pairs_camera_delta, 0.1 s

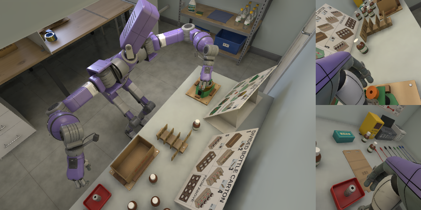R -305 303 730, 3 59 81, -3 81 -59, 40, tips 15 20 125, 23 74 125, 6 74 125, -10 40 66. L 287 -131 1112, 4 58 81, 20 -80 56, 33, tips 15 -23 124, 24 -71 125, 6 -71 125, -10 -40 64. Base. Camera 935, -3 -59 -81

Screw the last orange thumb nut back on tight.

R: position x=+0 y=+0 z=+0 thumb thumb_x=+0 thumb_y=+0 thumb_z=+0 index index_x=+0 index_y=+0 index_z=+0 middle middle_x=+0 middle_y=-1 middle_z=+0 ring ring_x=+0 ring_y=+0 ring_z=+0 | L: position x=-1 y=+0 z=+0 rotation rx=-1.3 ry=-14.6 rz=-20.2 grip=+1 thumb thumb_x=+0 thumb_y=+0 thumb_z=+0 index index_x=+0 index_y=+0 index_z=+0 middle middle_x=+1 middle_y=+0 middle_z=+0 ring ring_x=+0 ring_y=+0 ring_z=+1
